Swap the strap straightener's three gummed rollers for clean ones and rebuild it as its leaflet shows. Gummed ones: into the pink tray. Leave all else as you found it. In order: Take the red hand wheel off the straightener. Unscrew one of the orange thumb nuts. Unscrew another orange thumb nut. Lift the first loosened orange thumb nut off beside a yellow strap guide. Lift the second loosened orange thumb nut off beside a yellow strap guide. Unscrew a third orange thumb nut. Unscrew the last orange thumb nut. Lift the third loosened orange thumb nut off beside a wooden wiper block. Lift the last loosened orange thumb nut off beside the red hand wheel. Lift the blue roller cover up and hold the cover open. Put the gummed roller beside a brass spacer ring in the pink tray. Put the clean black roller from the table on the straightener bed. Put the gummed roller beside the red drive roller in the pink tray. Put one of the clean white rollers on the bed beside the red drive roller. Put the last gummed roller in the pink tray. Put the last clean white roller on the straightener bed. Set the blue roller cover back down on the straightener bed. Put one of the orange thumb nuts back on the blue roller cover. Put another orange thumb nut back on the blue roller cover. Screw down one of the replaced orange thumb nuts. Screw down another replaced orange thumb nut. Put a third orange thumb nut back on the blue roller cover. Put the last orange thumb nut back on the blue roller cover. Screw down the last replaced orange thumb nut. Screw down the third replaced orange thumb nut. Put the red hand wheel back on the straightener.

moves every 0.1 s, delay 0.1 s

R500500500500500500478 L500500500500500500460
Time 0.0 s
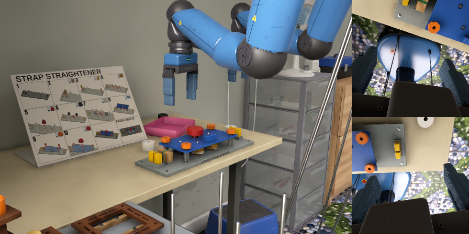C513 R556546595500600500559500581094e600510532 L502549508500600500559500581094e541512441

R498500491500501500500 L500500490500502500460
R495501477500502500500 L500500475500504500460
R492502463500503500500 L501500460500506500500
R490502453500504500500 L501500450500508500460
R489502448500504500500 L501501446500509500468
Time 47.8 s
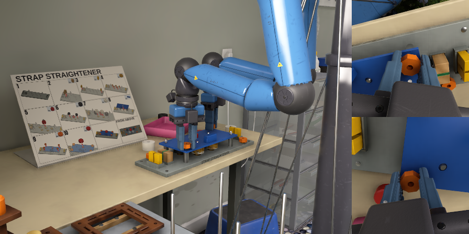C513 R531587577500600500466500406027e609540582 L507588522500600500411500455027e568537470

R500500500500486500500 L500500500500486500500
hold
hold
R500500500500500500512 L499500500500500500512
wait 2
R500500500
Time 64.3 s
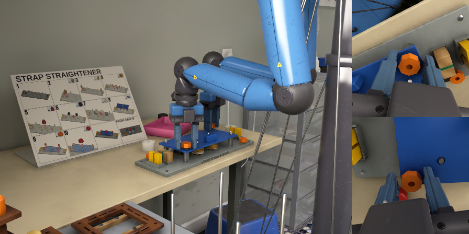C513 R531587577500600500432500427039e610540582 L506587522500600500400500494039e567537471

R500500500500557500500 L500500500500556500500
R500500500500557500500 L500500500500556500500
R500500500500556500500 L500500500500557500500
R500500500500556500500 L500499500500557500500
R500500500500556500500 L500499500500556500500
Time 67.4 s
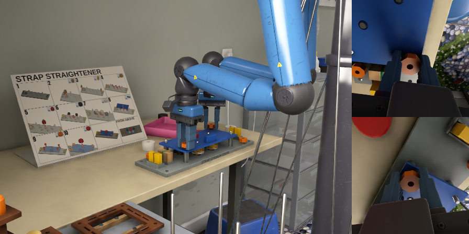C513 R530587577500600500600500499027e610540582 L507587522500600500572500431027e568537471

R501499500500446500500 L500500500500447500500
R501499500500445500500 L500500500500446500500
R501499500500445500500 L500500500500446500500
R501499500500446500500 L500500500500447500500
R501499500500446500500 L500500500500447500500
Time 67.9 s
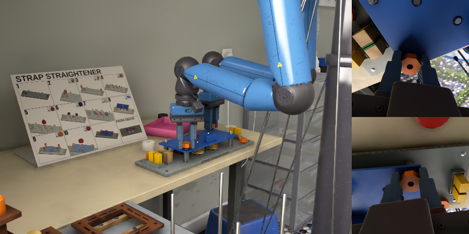C513 R530587577500600500555500584027e610540582 L507587522500600500597500523027e568537471

R501499500500445500500 L500500500500446500500
R501499500500445500500 L500500500500446500500
R502499500500445500500 L500500500500447500500
R501499500500445500500 L500500500500446500500
R501499500500446500500 L500500500500446500500
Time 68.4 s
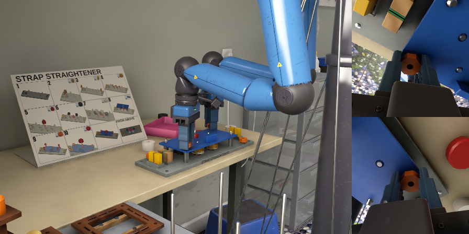C513 R530587577500600500457500590027e609540582 L507587522500600500532500595027e567537471

R501499500500446500500 L500500500500446500500
R501499500500445500500 L500500500500447500500
R501499500500445500500 L500500500500447500500
R501499501500446500500 L500499500500446500500
R501498501500446500500 L500499500500446500500
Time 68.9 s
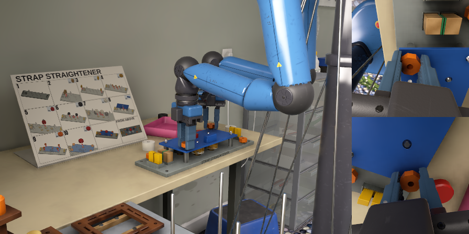C513 R530587577500600500400500509027e609540582 L507587522500600500436500577027e567537471

R501497501500445500500 L500498500500446500500
R501497500500447500500 L500497499500448500500
R501497500500464500500 L500497499500465500500
R500499500500486500500 L500499500500486500500
hold
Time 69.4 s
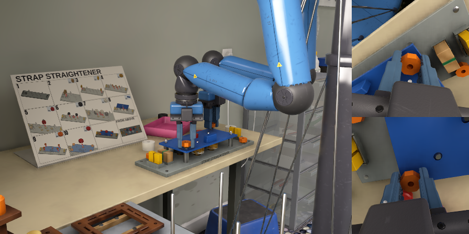C513 R531586577500600500432500427027e609540582 L507586522500600500400500496027e567537471

hold
R500493500 L500494500
R501487501500503501500 L500487499500504500500
R502487502500522500500 L498486497500522500500
R503489503500542500500 L496488494500542500500
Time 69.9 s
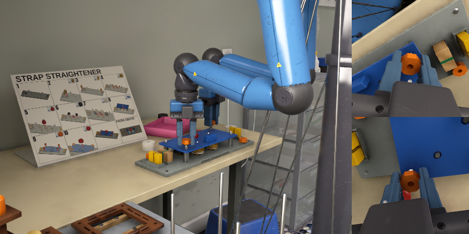C513 R531583577500600500432500426027e609540582 L506583522500600500400500496027e567537471

R504492506500551500500 L493491491500551500500
R506495508500552500500 L491494488500552500500
R507497509500551500500 L490498487500552501500
R507498510500550499500 L490500486500551501500
R508499511500551499500 L491503486499552500500
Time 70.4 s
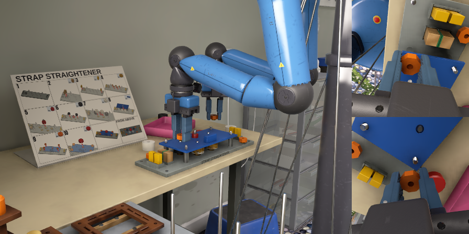C513 R533579581499600500400499507027e611539582 L502579516500600501435500576027e568537474

R508500511500552500500 L491506488499552500500
R508502511501552500500 L493509491500553500500
R507504510501552500500 L495511494500553500500
R506505507500552500500 L497514496500553501500
R505507506500552500500 L498516497500550501500
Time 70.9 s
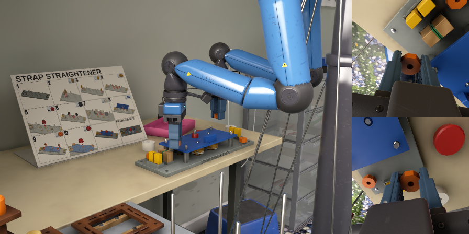C513 R538580586500600500451500587027e615539580 L498583511501600500528500596027e569537477

R504509505500552500500 L499518498500532500500
R503510504500552500500 L500520499500512500500
R502512503500552500500 L500519500
R501514501500550500500 L500517500
R500516500500533501500 L500514500
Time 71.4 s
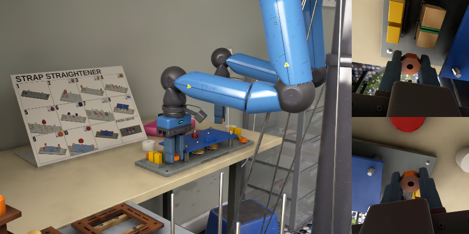C513 R540585589500600500546500589027e618538579 L498594510500600500570500571027e570537477

R500518500500512501500 L500510500
R500519500 L501505500
R500518500
R500514500
R501509500 L500500500
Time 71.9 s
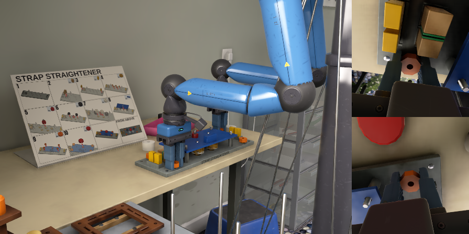C513 R540595589500600500570500571027e619538579 L498598510500600500570500571027e570537477

R501505500
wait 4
R499500500
hold
hold
hold
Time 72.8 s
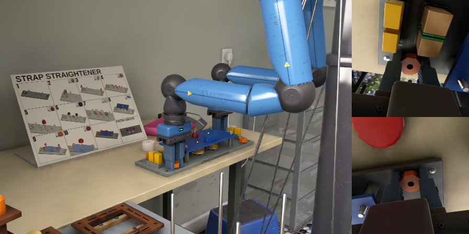C513 R540598589500600500570500571027e619538579 L498598510500600500570500571027e570537477

R500500500500500500515 L500500500500500500515
hold
hold
hold
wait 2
R500497500 L499497500
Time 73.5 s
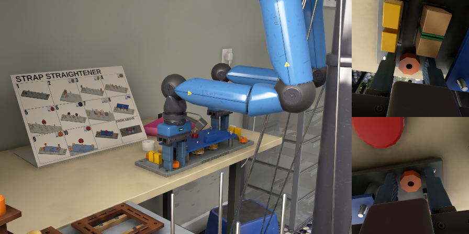C513 R540598589500600500570500571042e619538579 L498598510500600500570500571041e570537477

R500490500 L499490500
R500481500 L500481500
R500473500 L500474500
R502469502 L503469502500508500500
R506469505 L507466508500526500500
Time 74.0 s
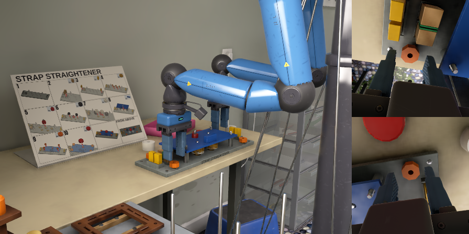C513 R540588589499600500570500571042e619538579 L498589510500600500571500570042e570537477

R509475508 L515471517500539500500
R512485511 L524482527500543500500
R511493510 L530492533500543500500
R506498505 L533498536500541499500
L534500537500540499500
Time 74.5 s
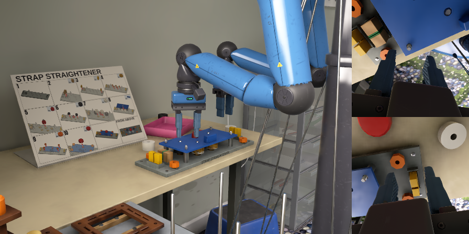C513 R545579594499600500570501571042e621538577 L509578523499600500600501505042e568537471

L533501537500540499500
L530505534500540499500
L526512529501540500500
L519517521501532500500
L509518510500516499500
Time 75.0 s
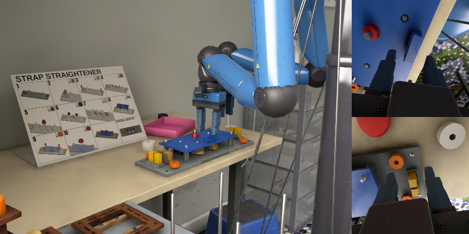C513 R545579594500600500570500571042e621537577 L526581540499600500576500436042e557538468

L502516503
L499512500
L500508499
hold
hold
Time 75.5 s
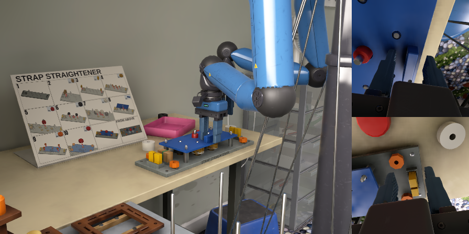C513 R545579594500600500570500571042e621537577 L527588541500600499571499430042e556538468

hold
R500500500500500500514 L500500500501500500460
L499500500501500500460
L499500500500500500460
hold
L501499501500500500464
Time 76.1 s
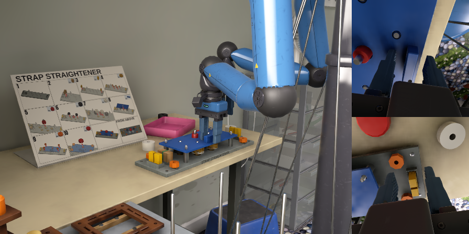C513 R545579594500600500570500571042e621537577 L527588541500600500571500430036e556538468

hold
L500500500
hold
L500497500
L500491500
L499483500
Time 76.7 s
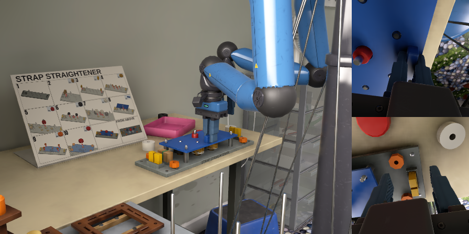C513 R545579594500600500570500571056e621537577 L527588542500600500571500430013e556538468

L500477500
R498500495500501500500 L495475495500495500500
R491500485500504500500 L483479484500484500500
R484499474500506499500 L473486473500477500500
R478499465500507500500 L467493466500475501500
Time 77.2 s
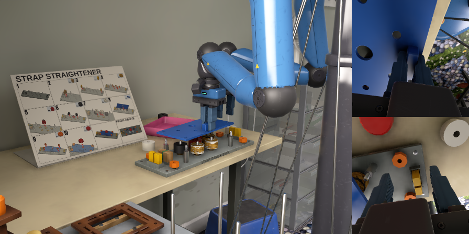C513 R543579591500600500572500569056e620538578 L523577539501600500578500438013e557538469

R475500460500507500500 L464498464500476501500
R475500459499508500500 L463500464499476501500
R477499464499508500500 L463500464499476501500
R482499471499506500500 L463500464499476501500
R488500480499504500500 L463500464499476501500
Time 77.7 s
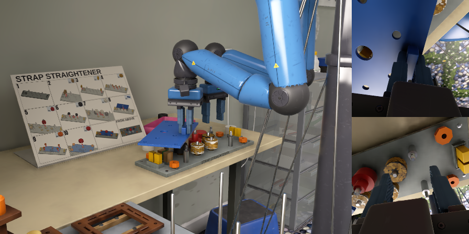C513 R530579571500600501581499559056e607540583 L504575520501600501598499480013e566538474

R495500491 L464499464499476501500
L467499467499478501500
L473499473499483501500
L481499482499488501500
L491500492
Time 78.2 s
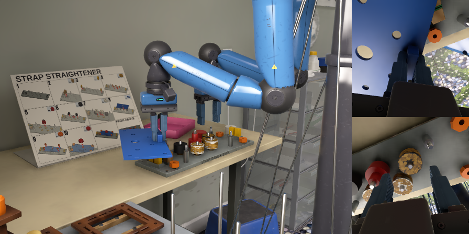C513 R527579565501600500583500556056e603540582 L486575502500600501598499521013e560539484

hold
hold
hold
hold
R500510500 L500499500
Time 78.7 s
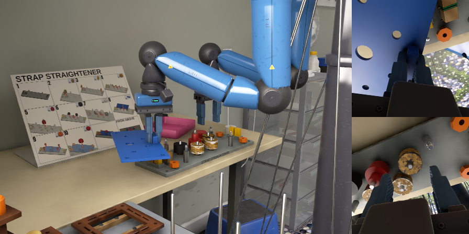C513 R527579566500600500583500556056e603540582 L484575500500600500597500526013e559540484

R500522500
R500529500500500501500
R500530501
R501525501
R501517500
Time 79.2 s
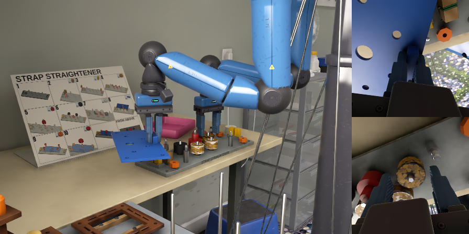C513 R527591566500600500583500556056e605540583 L483575500500600500597500526013e559540484

R500508499
R500502500
hold
hold
R500500500500500500460
R500500500500500500460
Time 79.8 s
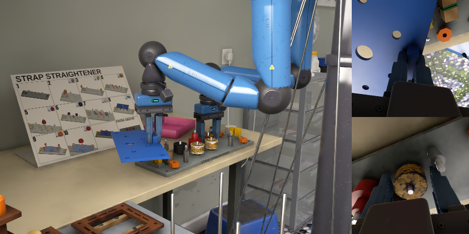C513 R527596566500600500583500556056e605540583 L483575500500600500597500526013e559540484

R500499500500500500460
R500499500500500500460
R500500500500500500460
R500500500500500500490
R501499500500500500490
R501494500500500500490
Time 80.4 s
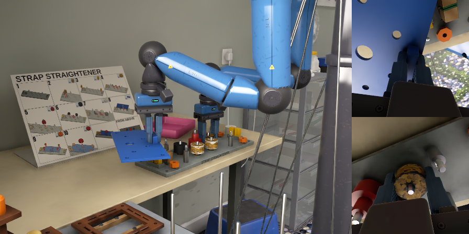C513 R527596566500600500583500556042e605540583 L483575500500600500597500526013e559540484

R500487500
R500480500
R499475501500499500500
R493469509500495500500
R485468520501491500500
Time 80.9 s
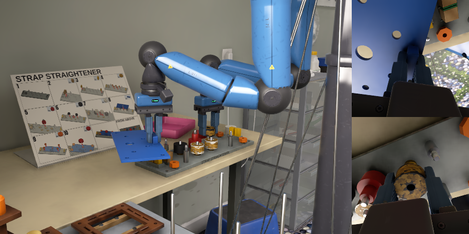C513 R527587566500600500583500556042e605540583 L483575500500600500597500526013e559540484

R477479531501490499500
R471491540500490499500
R468498544500490500500
R467500545501490500500
R467500544501490500500
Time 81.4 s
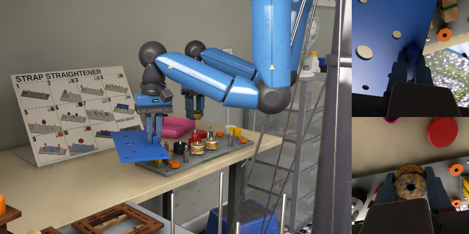C513 R514578584500600499571500570042e591540582 L483575500500600500597500526013e559540484

R467499544501491501500
R467499544501491501500
R468501544501490500500
R468505543500489500500
R470511540500489501500
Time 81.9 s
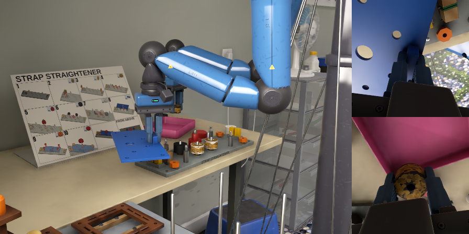C513 R496578608501600500557500582042e572536589 L483575500500600500597500526013e559540484

R478523529501490501500
R487533517501491501500
R495531507501494501500
R499524501
R500519499
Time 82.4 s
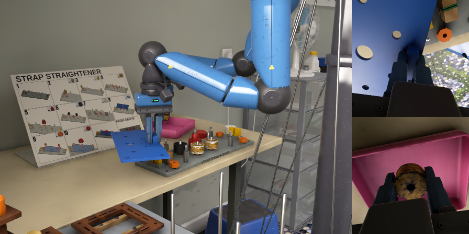C513 R486591622500600500542500591042e562531595 L483575500500600500597500526013e559540484

R500517499
R500513499
R500509499
hold
R501501500
